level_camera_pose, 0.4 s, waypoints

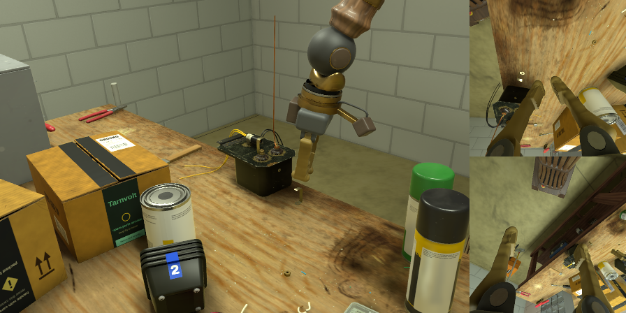R 368 89 1036, 0 100 0, -37 0 -93, 100. L 100 342 671, -18 98 8, -37 0 -93, 13. Camera 468, -3 42 91, 100 6 0
R592522509500600500463500407100 L525585418482598508463500407013

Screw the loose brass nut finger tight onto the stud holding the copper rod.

L517594392489599504467500406016
